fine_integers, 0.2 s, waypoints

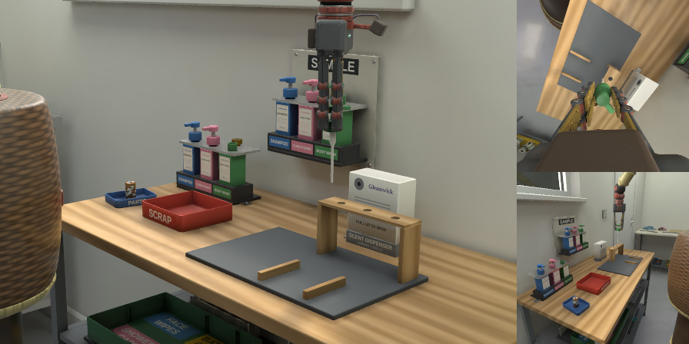R 677 -167 291, 1 -1 -100, 70 71 0, 33. Base. Camera -69 -1326 517, 44 87 -23, 89 -45 1
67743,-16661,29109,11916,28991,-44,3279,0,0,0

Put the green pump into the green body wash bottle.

66482,-11441,29819,11453,29308,45,2596,-5,-7,0
